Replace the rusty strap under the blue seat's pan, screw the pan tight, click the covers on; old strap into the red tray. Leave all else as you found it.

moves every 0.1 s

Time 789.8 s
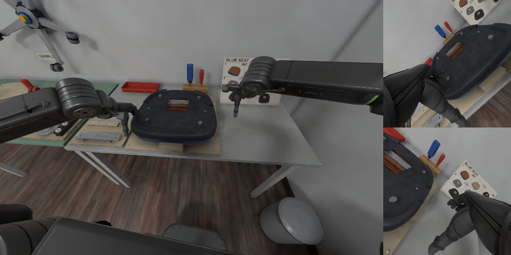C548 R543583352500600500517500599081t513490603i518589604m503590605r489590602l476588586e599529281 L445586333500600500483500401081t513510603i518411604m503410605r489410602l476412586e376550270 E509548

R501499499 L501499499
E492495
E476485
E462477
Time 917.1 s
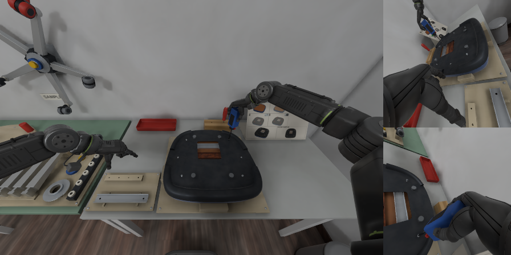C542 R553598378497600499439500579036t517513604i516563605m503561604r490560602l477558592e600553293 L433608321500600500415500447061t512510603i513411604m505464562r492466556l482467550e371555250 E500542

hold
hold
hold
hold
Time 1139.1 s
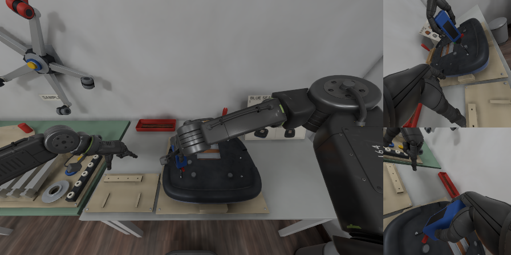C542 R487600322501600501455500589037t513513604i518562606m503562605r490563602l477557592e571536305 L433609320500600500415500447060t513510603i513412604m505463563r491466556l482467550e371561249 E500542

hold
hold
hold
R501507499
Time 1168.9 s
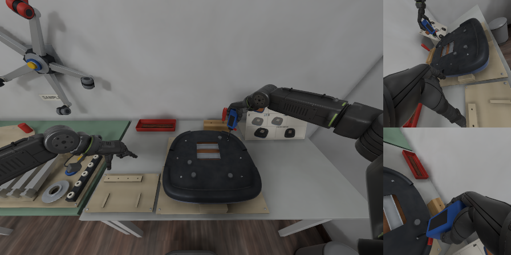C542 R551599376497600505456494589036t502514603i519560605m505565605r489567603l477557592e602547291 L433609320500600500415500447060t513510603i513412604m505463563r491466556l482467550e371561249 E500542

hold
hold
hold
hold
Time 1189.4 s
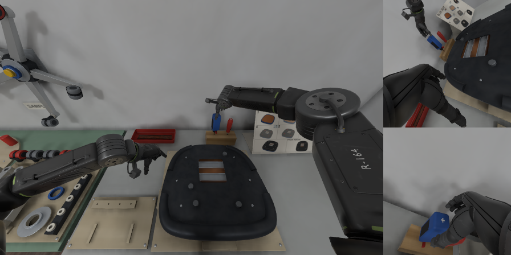C542 R536604394490599510524493597067t513499605i517579606m504579605r489580602l477578591e573543305 L465614321501600501436502423060t513510603i513412604m505463563r491466556l482467550e382578268 E500542

R508480450499490498500 L534503500501490500500
R509492440499487497500l500502499e545477475 L535503500501490500500e527516529
R510499434498486497500e546484472 L534504500501491500500e528510530
R509504433498486497500e547498472 L534504500501491500500e528504531
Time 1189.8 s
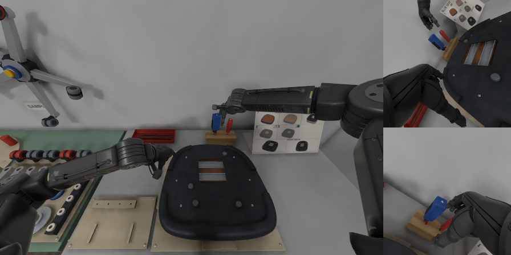C542 R538601375493599508509492599067t513500605i517579606m504579605r489580602l478578591e587534297 L477615321501600502445502416060t513510603i513412604m505463563r491466556l482467550e391584278 E500542

R509510434498486497500 L533504500501491500500e529502530
R509516436498486497500 L533504500501491500500e530499530
R509520437498487497500 L534504500501491499500e531490532
R508523437498487497500l499503499e535522473 L534504500500491499500e531478535
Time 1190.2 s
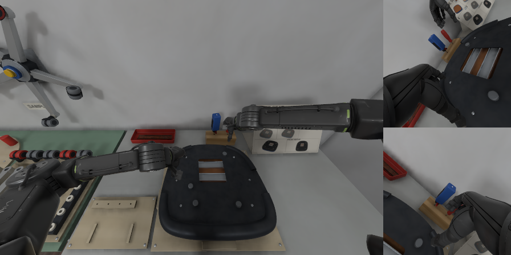C542 R541606353496600506493493600067t513500605i517579606m504579605r489580602l478577591e602536287 L488617322501600503455503411060t513510603i513412604m505463563r491466556l482467550e401584289 E500542

R508525437498487497500 L533503500500491500500e533467537
R508525438498487498500 L531503500500491500500e534464534
R508525438498487498500e529527469 L528503500501492500500e534465529
R507523443498488498500e526527470 L523502500501493500500e531470523
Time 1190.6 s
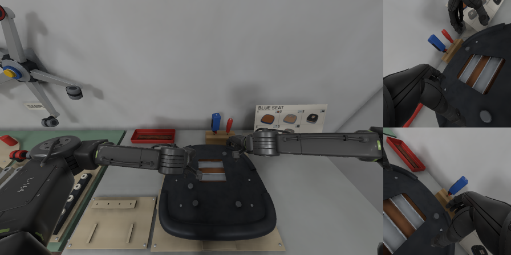C542 R544614332498600505478495597067t513500605i517579606m504579605r489580602l477580590e613544277 L499618322501600503464503407060t513510603i513412604m505463563r491466556l482467550e412573300 E500542

R506520451499489498500e520522473 L518502499501494500500e526477517
R504514465499492498500 L512501499e518483511
R501508480 Le509493505
hold
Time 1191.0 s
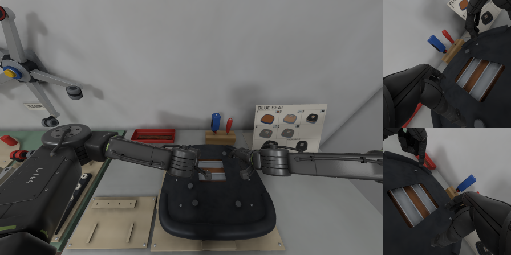C542 R545619322499600504470496595067t513500605i517579606m504579605r489580602l477580590e618550270 L503619322501600504469504405060t513510603i513412604m505463563r491466556l482467550e419566305 E500542

hold
hold
hold
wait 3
R498499500
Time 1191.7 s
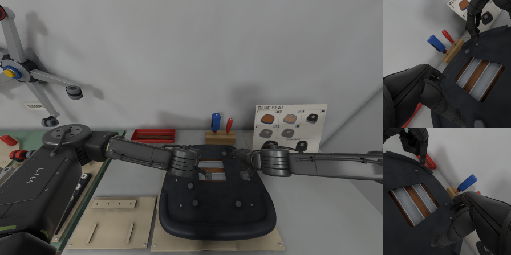C542 R545619321499600503470497595067t513500605i517579606m504579605r489580602l477580590e618550270 L503619322501600504468504405060t513510603i513412604m505463563r491466556l482467550e420566305 E500542

hold
hold
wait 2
Li501499500m500500503
Li504499500m499496519
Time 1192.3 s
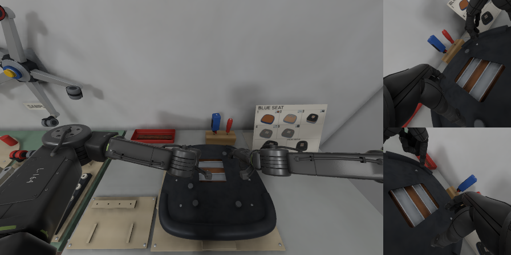C542 R545619322499600503470497595067t513500605i517579606m504579605r489580602l477580590e618550270 L503619322501600504468504405060t513510603i513412604m505464563r491466556l482467550e420566305 E500542

Li506499500m499476537
Li506499500m500456538
Li502499500m501455524
Li502499500m501467507
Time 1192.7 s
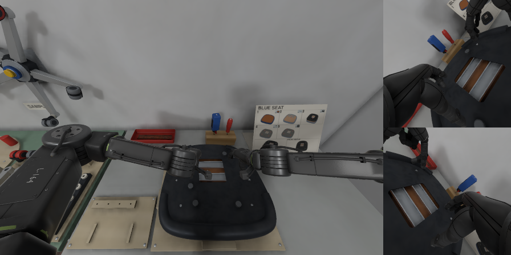C542 R545619322499600503470497595067t513500605i517579606m504579605r489580602l477580590e618550270 L503619322501600504468504405079t513510603i519411604m505426605r491466556l482467550e420566305 E500542

Li501500500m501484500
hold
hold
Rt500499500i501502500r500498500
Rt500496500i501505500m500503501r500484498l501493502
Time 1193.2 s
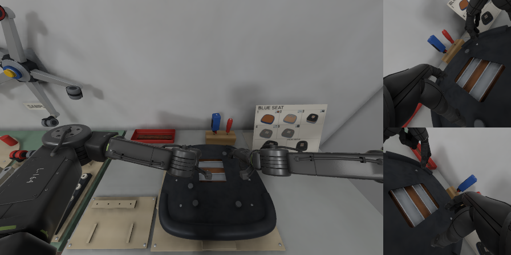C542 R545619322499600503470497595067t513499605i517579606m504579605r489579602l477580590e618550270 L503619322501600504468504405081t513510603i520411604m506411605r491466556l482467550e420566305 E500542

Rt500493499i502507500m501507501r501465486l503471500
Rt500492498i502506499m502510500r502458466l506454483
Rt500494498i501505498r502471458l504461463
Rt500496499i501503499r501488471l502482461
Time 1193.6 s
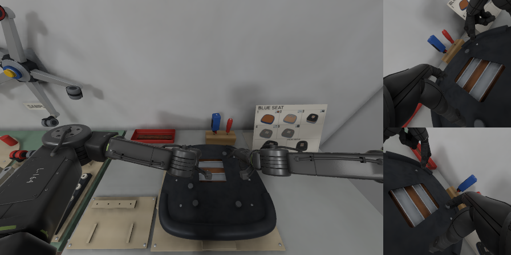C542 R545619322499600503470497595081t513491603i519585606m505588606r491535571l482535575e618550270 L503619322501600504468504405081t513510603i520411604m506411605r491466556l482467550e420566305 E500542

Rl500498476
Rl500502493
Rr500500496l501500497
Rr500501497 B499500500
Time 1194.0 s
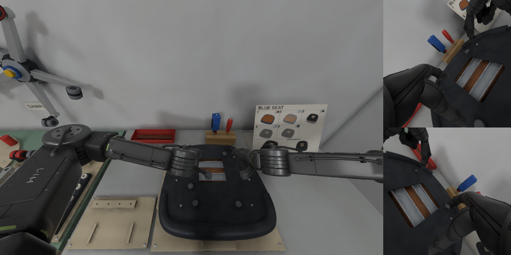C542 R545619322499600503470497595081t513489603i520589604m505589605r491533558l482533551e618550270 L503619322501600504468504405081t513510603i520411604m506411605r491466556l482467550e420566305 E500542

B491500500
Rr500500499 B476499500
B461498500
B452498500
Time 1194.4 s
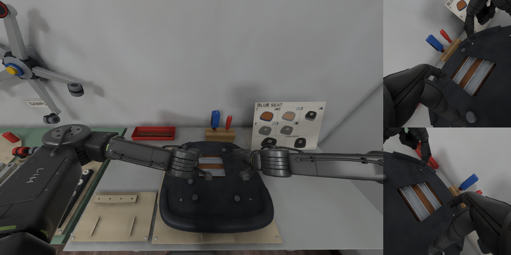C543 R545619320499600503470497595081t513489603i520589604m505589605r491534556l482532550e618550266 L503619320501600503468503405081t513510603i520411604m506411605r491466556l482467550e420566302 E500542

B449499500
B454499500
B467499500
R499502505 B483499500
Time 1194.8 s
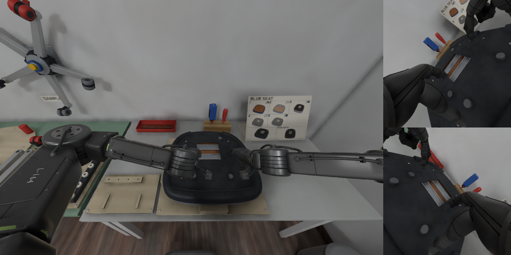C542 R545619323499600504470496595081t513489603i520589604m505589605r491534556l482532550e618550273 L503618323501600505468504405081t513510603i520411604m506411605r491466556l482467550e420567308 E500542

hold
hold
hold
L499498497
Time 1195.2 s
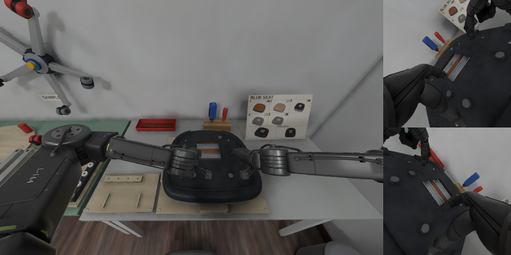C542 R545619322499600503470497595081t513489603i520589604m505589605r491534556l482532550e618550269 L503619322501600503469503405081t513510603i520411604m506411605r491466556l482467550e420566304 E500542

hold
hold
hold
hold
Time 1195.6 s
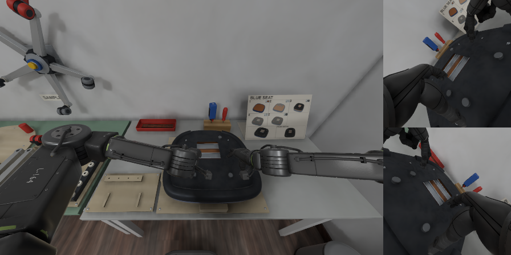C542 R545619322499600504470496595081t513489603i520589604m505589605r491534556l482532550e618550270 L503619322501600504468504405081t513510603i520411604m506411605r491466556l482467550e420566305 E500542

hold
hold
R499506498t500505501i500499500m500499500 L499507498t500499500i500503501m500501500e501497501
R498514498t500511501i500494501m500494500 L498515499t500494501i500509501m500506500e502496501
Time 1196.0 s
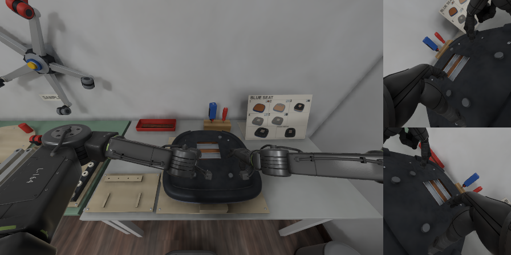C542 R545619322499600504470496595081t513490603i520589604m505589605r491534556l482532550e618550270 L503619322501600504469504405081t513510603i520411604m506411605r491466556l482467550e420566305 E500542

R498519498t500515501i500488501m500488500e498513505 L497520500t500488501i500514501m500512500e503493502
R498519499t500513500i500490500m500488500e499516503 L497519500t500485501i500512500m500512500e502493502
R499513499t500512500m500488500 L497513500t500487500i500511500m500512500e504494502
Rt500506500i500494499m500488500 Lt499488500i500511500m500512500e502497501
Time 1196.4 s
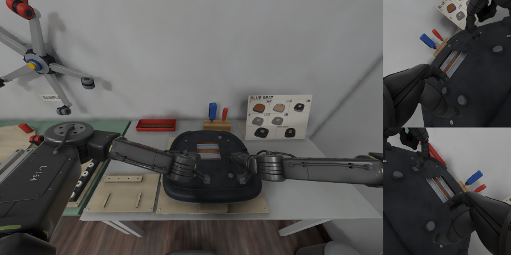C542 R545626321499600503470497595057t513507604i520575606m505576605r491534556l482532550e617555271 L503626322501600504468504405058t513496605i520426605m506424605r491466556l482467550e421564305 E500542

Rt500508500i500490500m500488500 L499502499t499493500i500505500m500512500
Ri500490500m500495500 Lt500493500i500505500m500505500
Ri500496500m500496500 Lt500499500i500501500
Rt499500500 Lt501495499i500504499m500501499r500500499l500500499
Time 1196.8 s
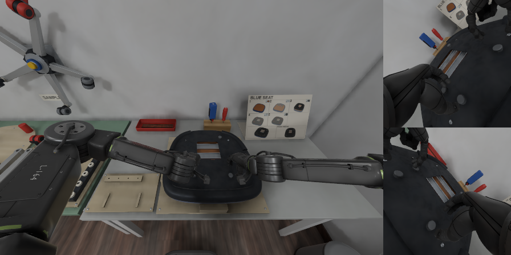C542 R545626321499600503470497595039t513514604i520566606m505566605r491534556l482532550e618555271 L502626322501600504469504405041t513487605i520434606m506433605r491466556l482467550e421564306 E500542

Rt500506499i500497499m500495499r500500499 Lt500499500i500502500m500502500r501500500l501500500
R499501498t500499500i500499500m500499500r500500499 L499500498t500496500i500502500m500503500
R498508498t501508499i500495499m500496499 L499508498500500499500t500500501m500501500e503498501
R498517498t500498500i500500501m500502500r500500501 L498516499e505496502
